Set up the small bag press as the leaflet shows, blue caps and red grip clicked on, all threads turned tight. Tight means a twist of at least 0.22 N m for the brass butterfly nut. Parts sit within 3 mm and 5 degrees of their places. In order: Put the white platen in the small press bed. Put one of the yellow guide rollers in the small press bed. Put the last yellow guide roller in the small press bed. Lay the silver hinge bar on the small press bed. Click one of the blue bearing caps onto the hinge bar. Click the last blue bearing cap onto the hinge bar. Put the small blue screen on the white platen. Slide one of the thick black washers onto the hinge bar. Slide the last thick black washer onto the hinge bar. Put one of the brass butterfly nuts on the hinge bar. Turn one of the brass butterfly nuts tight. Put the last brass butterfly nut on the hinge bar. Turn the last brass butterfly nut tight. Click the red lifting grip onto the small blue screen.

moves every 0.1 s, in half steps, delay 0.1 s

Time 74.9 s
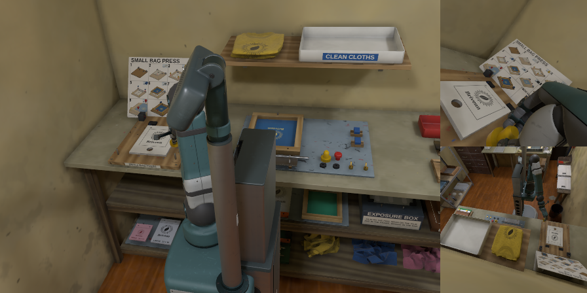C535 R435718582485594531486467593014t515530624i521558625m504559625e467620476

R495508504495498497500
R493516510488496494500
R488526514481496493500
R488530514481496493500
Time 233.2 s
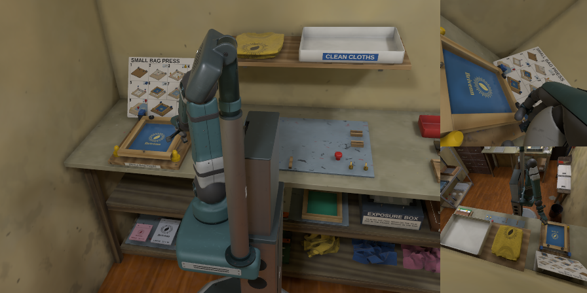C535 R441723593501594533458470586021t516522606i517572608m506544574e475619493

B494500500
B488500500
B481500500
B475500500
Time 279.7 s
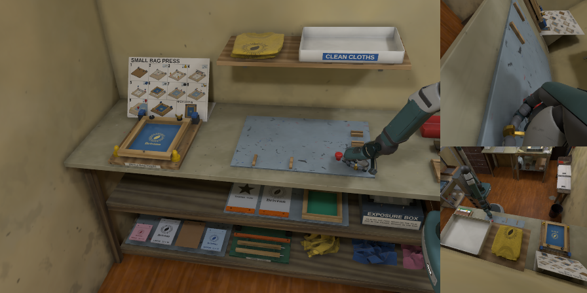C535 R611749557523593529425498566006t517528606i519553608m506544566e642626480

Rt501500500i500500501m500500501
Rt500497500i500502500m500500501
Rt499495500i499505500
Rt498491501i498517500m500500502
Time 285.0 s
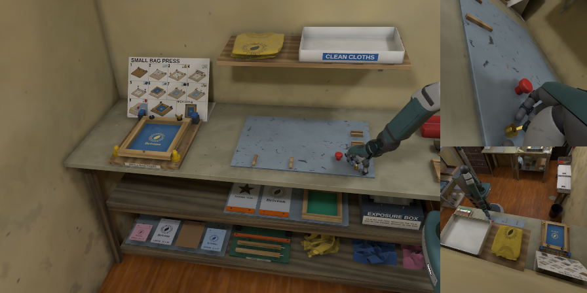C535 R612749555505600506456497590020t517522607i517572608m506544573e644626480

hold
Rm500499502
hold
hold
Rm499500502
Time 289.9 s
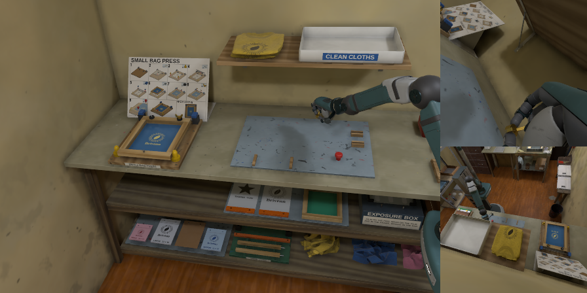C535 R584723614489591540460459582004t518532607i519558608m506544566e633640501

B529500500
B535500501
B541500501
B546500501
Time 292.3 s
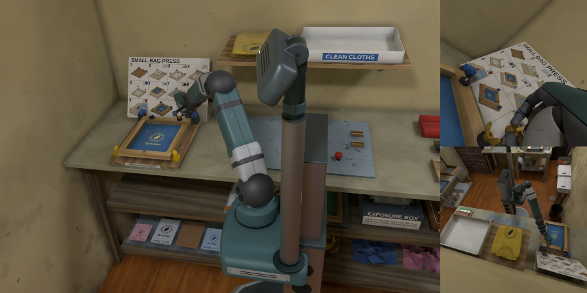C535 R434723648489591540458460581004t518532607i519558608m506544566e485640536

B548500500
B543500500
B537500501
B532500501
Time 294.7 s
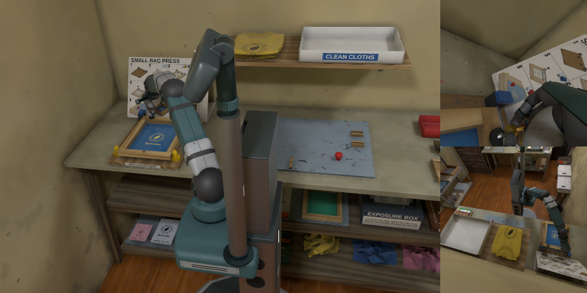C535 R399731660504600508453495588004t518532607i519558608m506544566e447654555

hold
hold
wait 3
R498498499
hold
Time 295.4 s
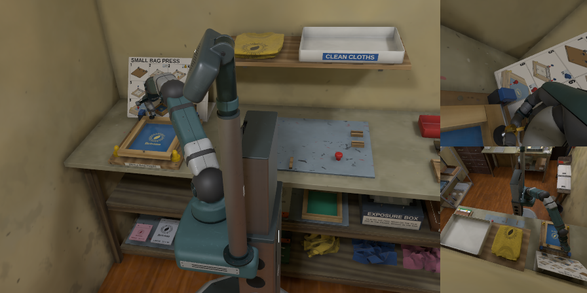C535 R399733660504600508453495588004t518532607i519558608m506544566e447655555

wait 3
R500502500499498497500
hold
R500502500499498497500
hold
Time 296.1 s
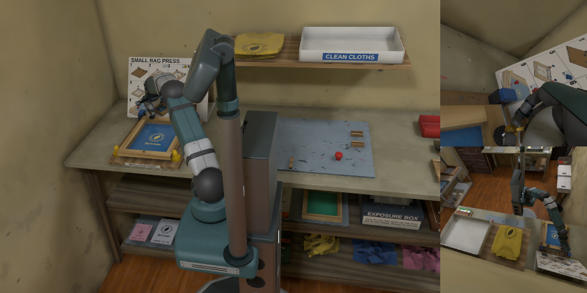C535 R399733660505600507453496588004t518532607i519558608m506544566e447656555

R498502499499498497500
hold
R500502500499498497500
R500504500
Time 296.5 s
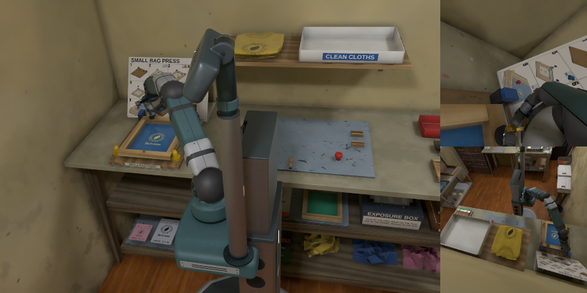C535 R399734660506600507451497587004t518532607i519558608m506544566e446656556

R500506500
R500508500
R500508500
hold
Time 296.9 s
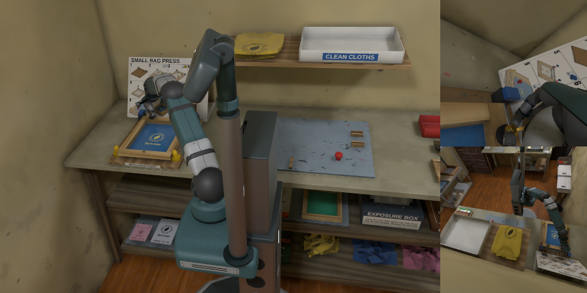C535 R399735660506600506451498587004t518532607i519558608m506544566e446657556

Ri501495497
Ri501494497
Ri501495497m500501499
Ri501496498
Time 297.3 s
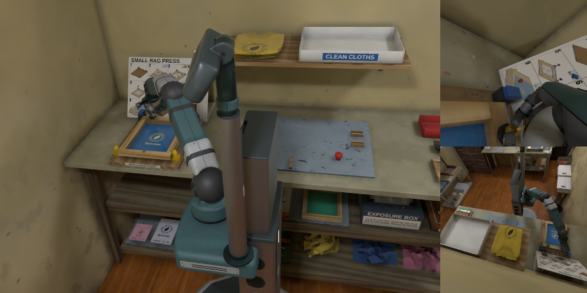C535 R399736660506600506451498587004t518532607i519559608m506544565e446657556

Rt500501500i500499500m500500499
Rt500499500i500501500m500499501
Rt500496501i499503500
R500500500t500494500i500505499
Rt499485500i498518499m500500504
Rt497482508i497526511m500500506
Rt498481515i498521516m500500506
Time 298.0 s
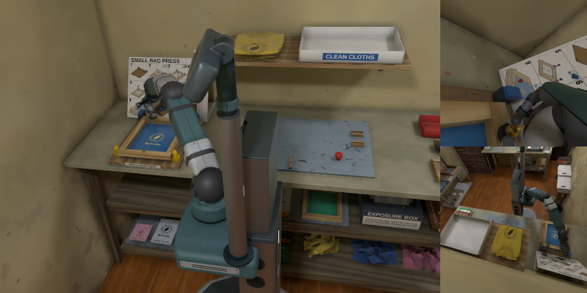C535 R399736660506600506451498587015t518525607i518566608m506543567e446657556

Rt498487514m500500503
Ri500504506m500500503
Rm500501503
Rt500499501i499501500m500501504
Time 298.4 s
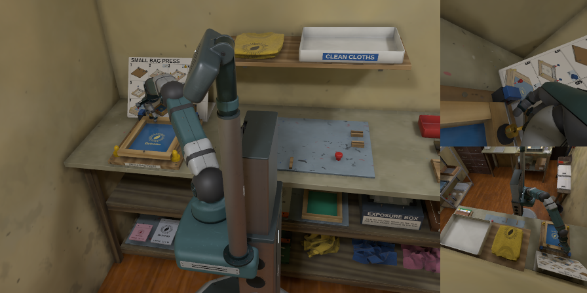C535 R399735660506600507451497587045t515506623i516588624m506543572e446657556

Rt500499500
hold
hold
R500496500
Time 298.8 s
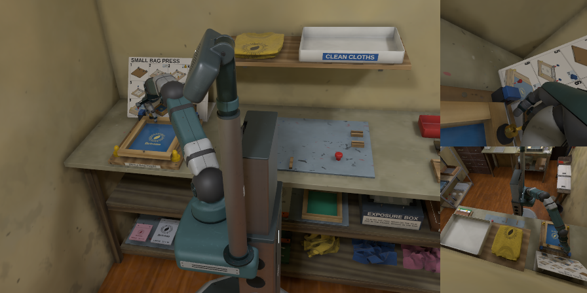C535 R399735660506600507451497587047t515505623i515589624m506543574e446657556

R500490500
R499482502
R498474499m500500499
R498470495499502502500
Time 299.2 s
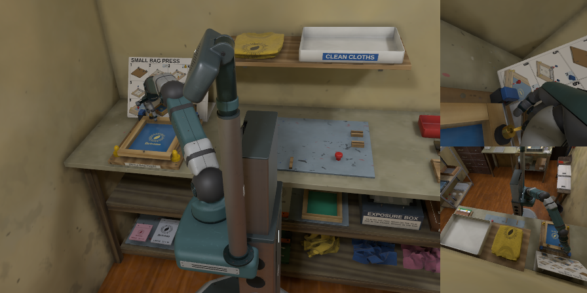C535 R399733660506600507451497587047t515504623i515589624m506544576e446656556

R500468491501502503500
R500478482500504504500
R500492473501506507500
R501498471500508509500
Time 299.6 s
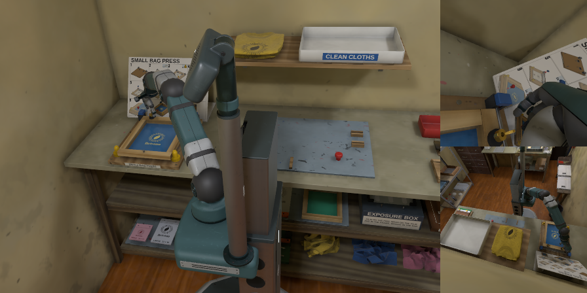C535 R399728658505600507452496588047t515504623i515589624m506544575e447652553

R502498474500508509500
R502500479499506506500
R501502480500504504500
R499500484500504504500
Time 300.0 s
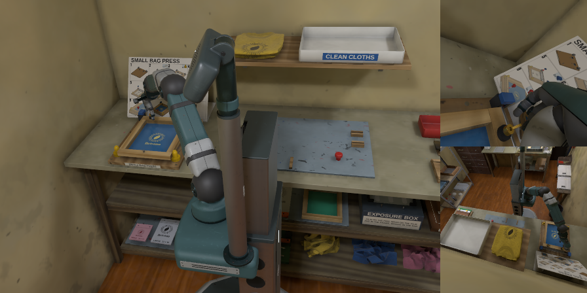C535 R399727653499600507457494590047t515504623i515589624m506544575e449647549

R499500488
R501500494499502502500
hold
hold
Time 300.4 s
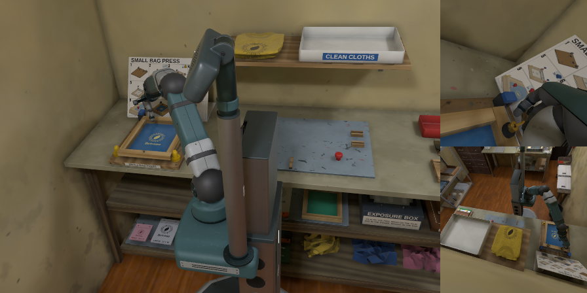C535 R399728650497600507459493591047t515504623i515589624m506544575e449645547

hold
R499508502
R500518504
R504520509
R509516514500502500500
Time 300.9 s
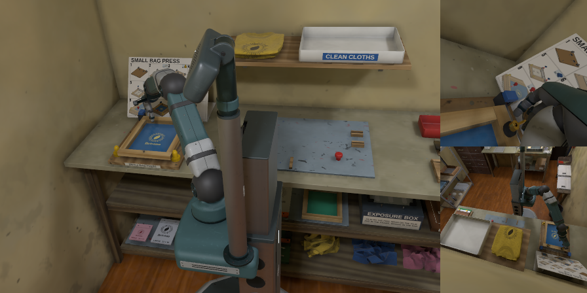C535 R399729651497600507460493591047t515504623i515589624m506544575e449646548

R513510514
R517506511500504500500
R521502507
R522500500500504500500
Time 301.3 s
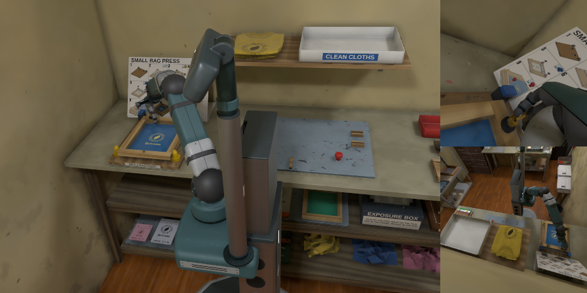C535 R401732653497600506461493592047t515504623i515590624m506544575e449648550

R523500494
R523500487
R518500482i499497500
R512500481i499496501
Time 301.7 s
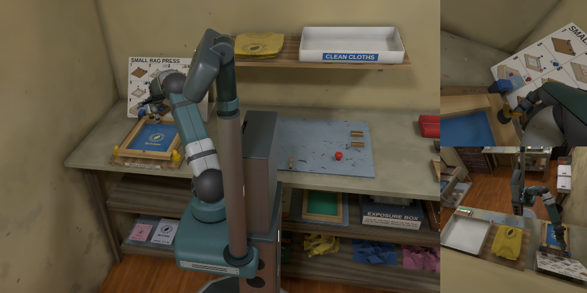C535 R405732652497600507463493592049t515504623i515592624m506544575e451646548

R504500479i500494501
R496500478498498499500
R489500478498496499500i501493500
R481500484500496500500i501493500
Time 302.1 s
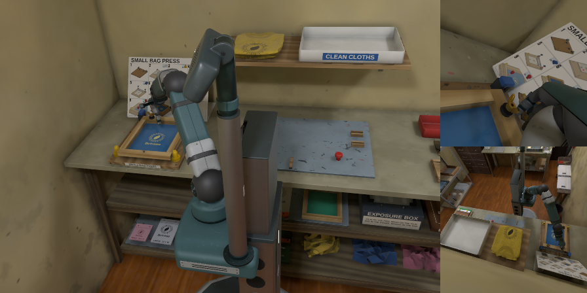C535 R406732649497600506462493592049t515505623i514592624m506544575e452643546

R477500488500496500500i502494500
R472500492500496500500i502495501
R470500500500496500500
R474502507500496500500i502499501
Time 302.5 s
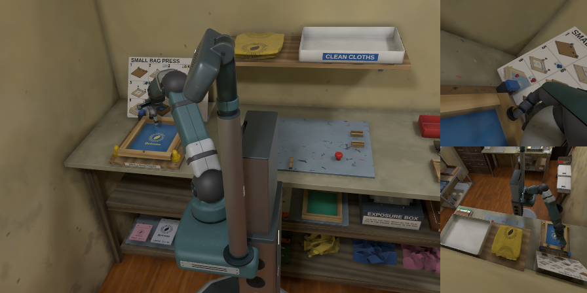C535 R403732647497600506461493592046t515505623i514586624m506544575e451643545

R481502515i502503500
R490502520i501505500
R496502521i501506500
R502502522500502500500i500507500
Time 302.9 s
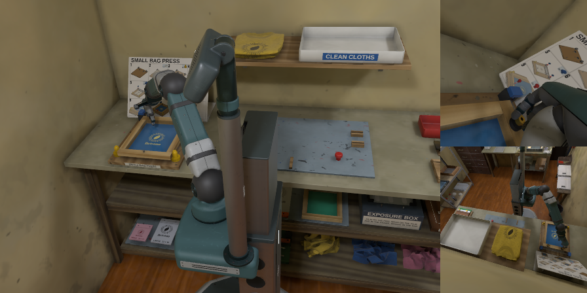C535 R399732649497600506459493591044t515504623i516583625m506544575e449646547

R512500520i500507499
R518500518500504500500i499507499
R523500512500504500500i498506499
R524500506500504500500
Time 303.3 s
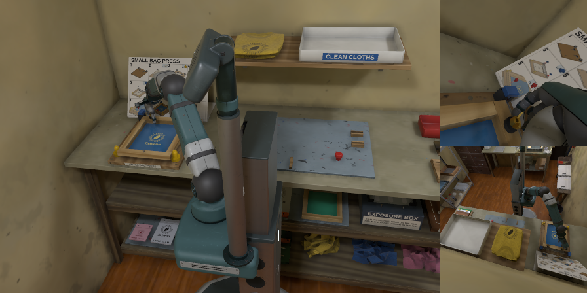C535 R401732653498600506460493592047t515504623i517589624m506544575e449648550

R526498498500504500500i497502499
R524498492
R521498486i497498500
R515500481i498496500
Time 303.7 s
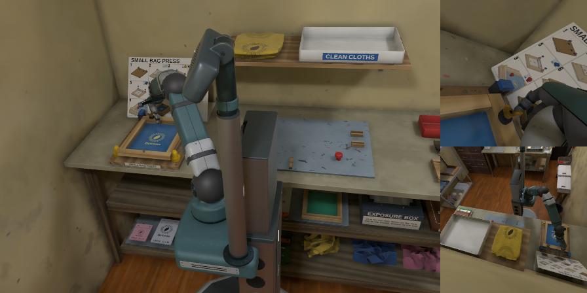C535 R405732653498600507462493592050t515505623i516595623m506544575e451646549

R507500479i499494501
R500500478i500492501
R492500480500498500500i500492501
R484500483500496500500i501491501
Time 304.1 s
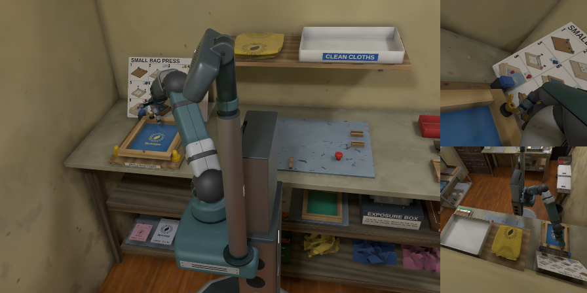C535 R406732649497600506463493592049t515505623i513594623m506544575e452643546

R478500486i502492501
R473500491500496500500
R471500499500494500500i503495501
R473502504
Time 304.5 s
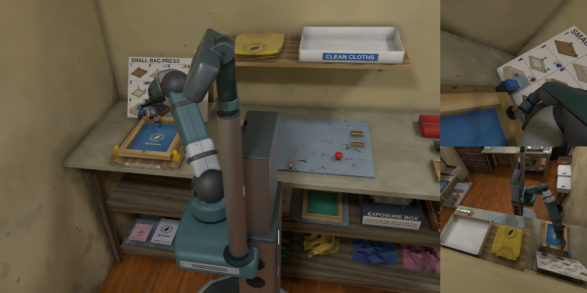C535 R403732647497600507461493592046t515505623i513587624m506544575e451643545

R478502511i503500500
R485502517i503504500
R493502521498500499500i502506500
R500502522i501507500
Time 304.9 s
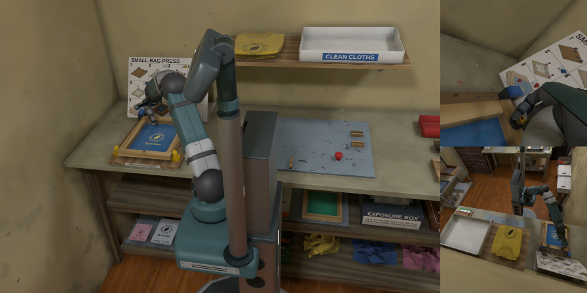C535 R399732649497600507459493591044t515504623i516582624m506544575e449645547

R507502522500502500500i500507499
R515500519i499507499
R520500513500504500500i498507499
R522498509500504500500
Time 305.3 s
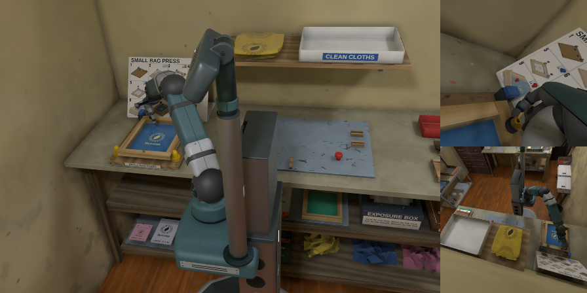C535 R400732652498600506460493591046t515504623i518587624m506544575e449648550

R518498505
Ri497501500
Ri497499500
Ri497498500
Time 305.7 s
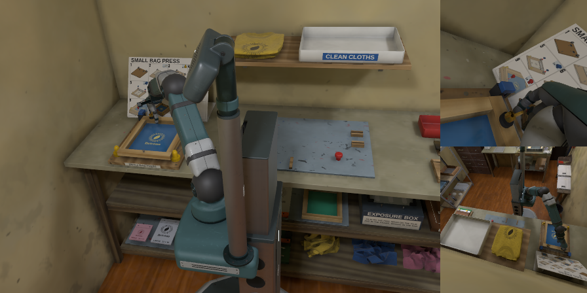C535 R403732653498600506461493592049t515504623i517593624m506544575e450647550

R504500502i498497500
Ri498496500
Ri499496500
R504500500i499496500
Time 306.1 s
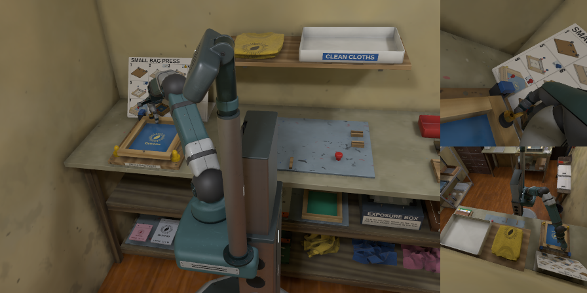C535 R403732654498600506461493592049t515505623i515592624m506544575e450648550

R513500497500502500500i500496500
R520500492i500495500
R521500486500502500500
R515498483i500495501
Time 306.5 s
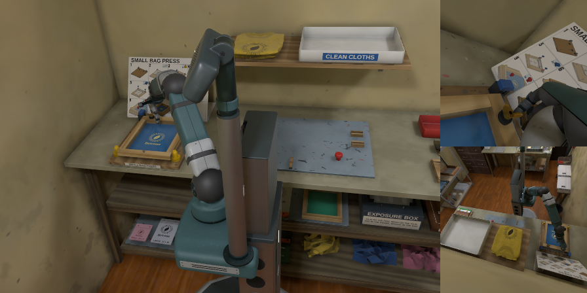C535 R405732653498600507462493592048t515505623i515591624m506544575e451647549

R508500480
R500500478i500495501
R493500478500498500500
R487500482i501495500
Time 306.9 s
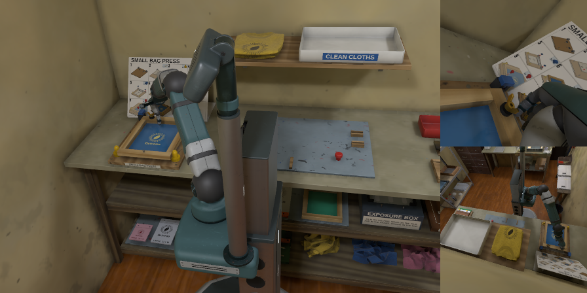C535 R407732649498600507462493592048t515505623i514590624m506544575e452644547

R481500485500496500500
R476500490i502496500
R473500495500496500500
R474500502500496500500
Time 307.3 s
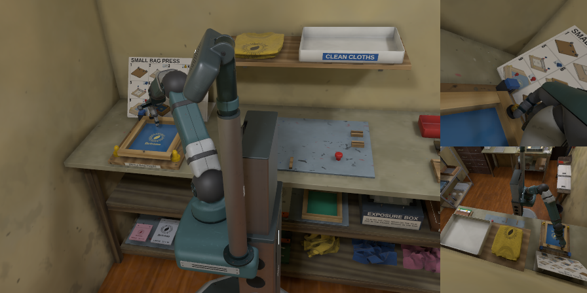C535 R404732647497600507461493592046t515505623i514587624m506544575e451643545

R475500509i502501500
R482500518i502503500
R490502520i502505500
R498502521i501507500
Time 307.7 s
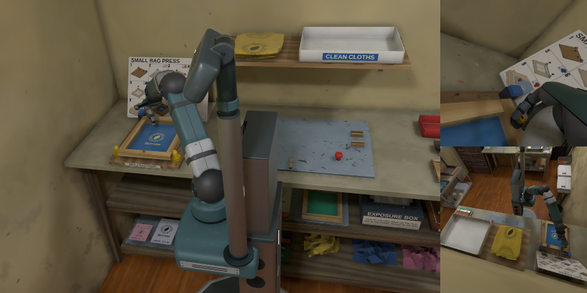C535 R400732648497600506460493591044t515504623i515583624m506544575e449645547

R504500522500502500500i501508500
R511500522i500508500
R519500516500504500500i499506500
R524500510500504500500i498505499
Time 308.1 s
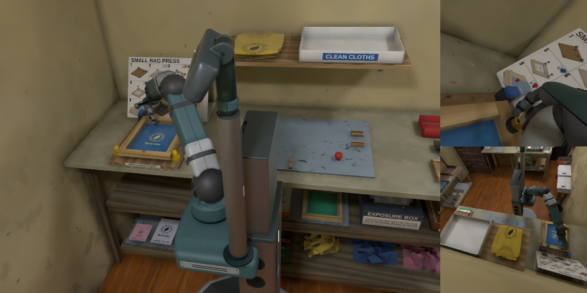C535 R400732652497600506460493591046t515504623i518588624m506544575e449648549

R525500504500504500500
R526500498
R522498491i497499500
R518498487500502500500i497497500
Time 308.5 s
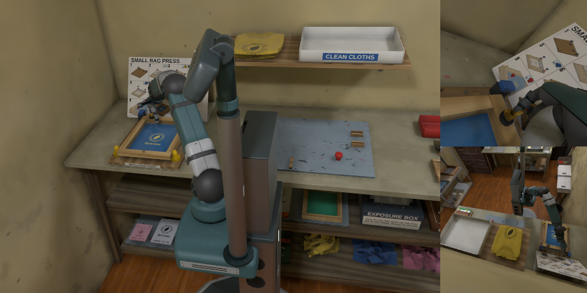C535 R404733653498600506462493592050t515505623i517594624m506544575e450647549

R514500482i497495501
R507500479i498493501
R498500478500498500500i499492501
R490500479i500491501
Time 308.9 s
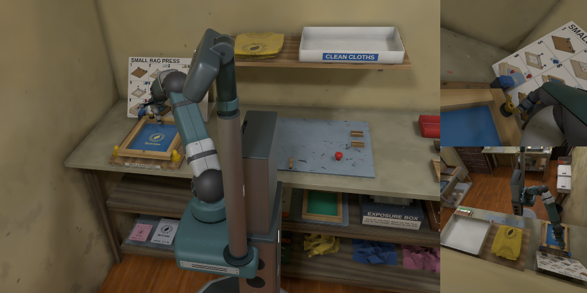C535 R406732650498600507463493592050t515505623i514595624m506544575e452644547

R484500483500496500500i501491501
R480500487
R474500493498496499500i503494500
R471500499498496499500
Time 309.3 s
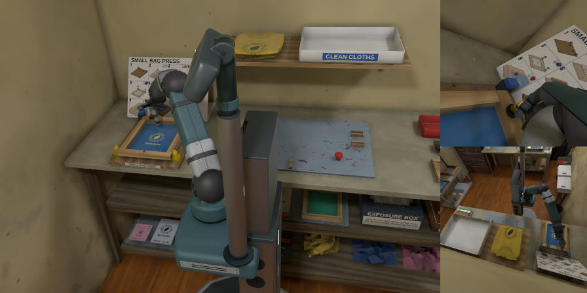C535 R404732647497600507461493592047t515505623i512589624m506544575e451643545

R474500507500496500500i504498500
R477502513
R486502518i503504500
R496502521i502505500
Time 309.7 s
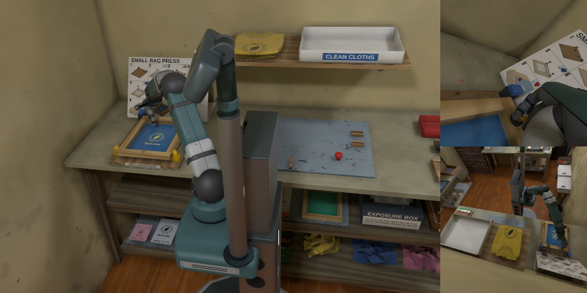C535 R400732648497600506459493591044t515504623i515583624m506544575e449645547

R504502522500502500500i501506500
R509502522i500508500
R515500519500504500500i499509500
R524500515i499508500
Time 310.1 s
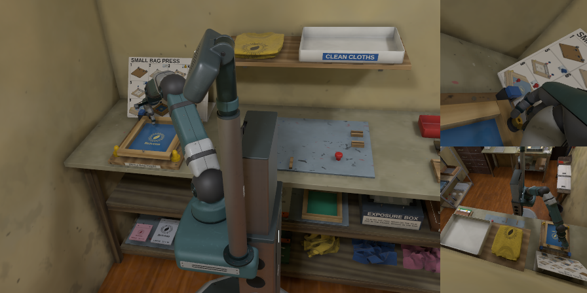C535 R399733652497600506460493591045t515504623i518584624m506544575e449648549

R528500508500504500500i498505499
R527500500500504500500
R525500495
R521498490i497498500
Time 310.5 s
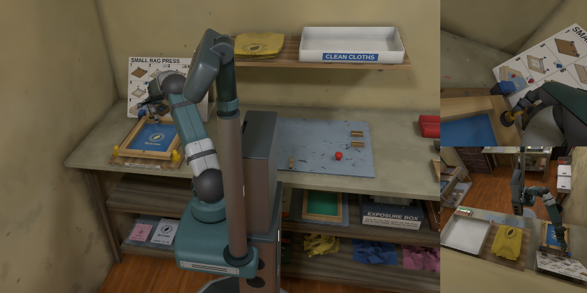C535 R403733653498600506462493592049t515504623i518594624m506544575e450647550

R516498486500502500500i496496500
R513500484i496494501
R511500488i496491501
Ri497488501
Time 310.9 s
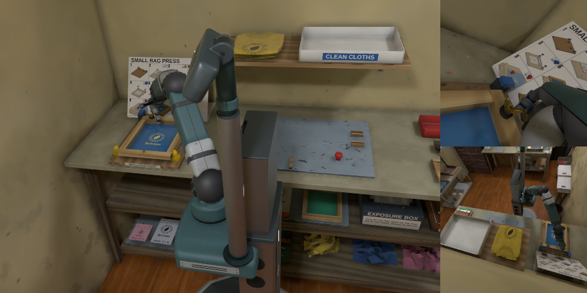C535 R406733651498600507462493592051t515505623i516598623m506544575e451645548

Ri498486501
Rt499500500i500484501
Ri501484501
Ri501483501
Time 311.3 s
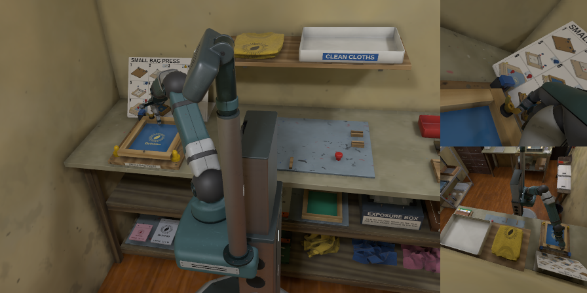C535 R406733650498600507462493592051t515505623i513596623m506544575e452644547

Ri501483501
Ri501482501
R503500490i502482501
R500500482i502482500
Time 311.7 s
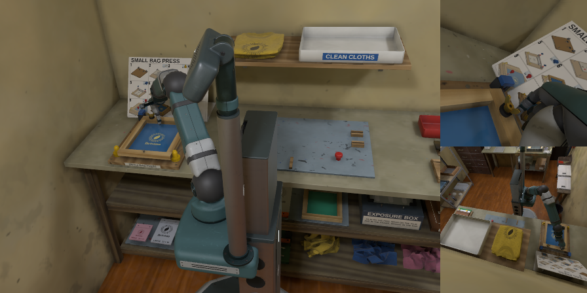C535 R406733651498600507463493592049t514505623i514593623m506544575e452644547

R497500476500498500500i502482500
R494500472t501499500i503480500
R491500470498496499500
R484500469i505477501
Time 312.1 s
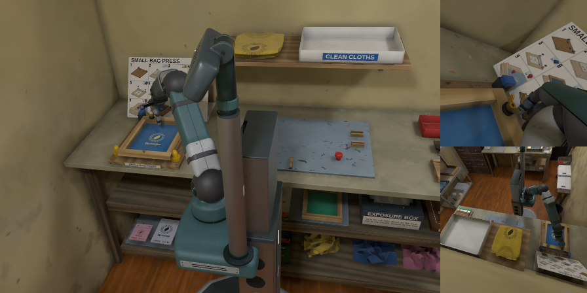C535 R406733648497600507462493592050t514505623i512595623m506544575e452643546

R482500473i505474501
R483500476501496498500i506472501
R484500478501494498500i507470500
Ri507468500
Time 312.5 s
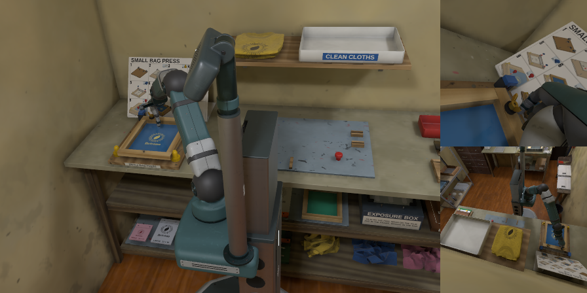C535 R406733647497600506463493593052t515504623i511598623m506544575e452642545

Rt499500500i507467499
R491500495501496498500i508466499
R502500514501498498500i508464498
R502498519501500498500i507467498
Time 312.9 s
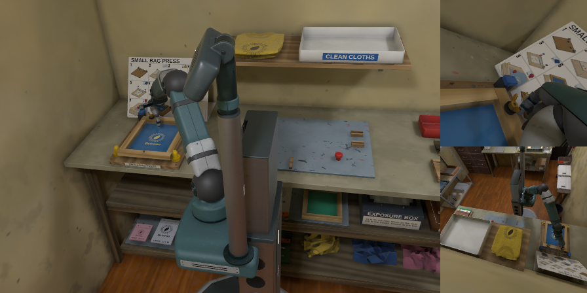C535 R406733648497600506463493593050t515504623i513593623m506544575e452643546

R499498511
R494498503i502492499
R496500503t501500500i501504501
R499500502i500512503
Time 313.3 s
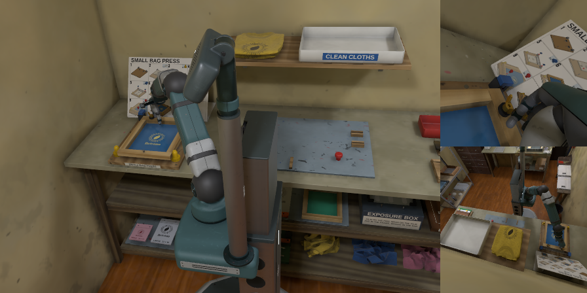C535 R407732651498600506463493593033t514504623i519561621m506544575e452645548

Ri499518503
Ri499521503
Rt500501499i498520499
R496490503500500500500t501507493i498508484
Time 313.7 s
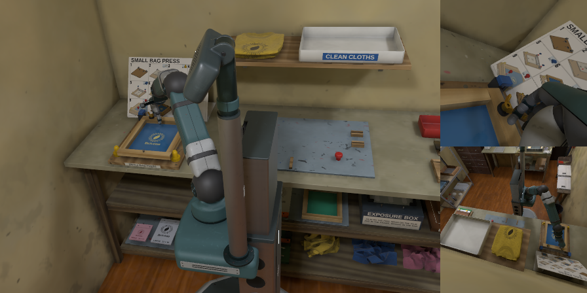C535 R407732651498600507463493593038t515504623i519569623m506544575e452645548

R495474504502500501500t501511485i498506484
R496458503504500502500t501510485i498506492
R501446498507500504500t499503492i499501497
R503448499510500503500t499501498i500499498m500500499
